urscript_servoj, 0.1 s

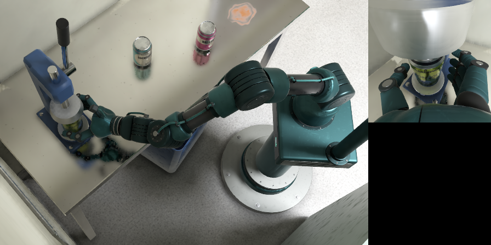R joints -24 49 83 38 -14 115, 859 159 972, 91 -24 -34, -26 -97 0, 90, tips 0 -56 145, 35 53 147, 12 52 147, -12 53 147, -35 53 147. Camera 611 726 2373, -7 -38 -92, -100 -3 8
servoj([-0.4214, 0.8570, 1.4447, 0.6561, -0.2357, 2.0158])
rq_move(73)
set_thumb([0.000, -0.056, 0.145])
set_index([0.035, 0.053, 0.147])
set_middle([0.012, 0.052, 0.147])
set_ring([-0.012, 0.053, 0.147])
set_little([-0.035, 0.053, 0.147])

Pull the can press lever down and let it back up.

servoj([-0.4491, 0.8214, 1.5246, 0.6871, -0.2593, 2.0591])
rq_move(72)
set_thumb([0.000, -0.055, 0.145])
set_middle([0.012, 0.053, 0.147])
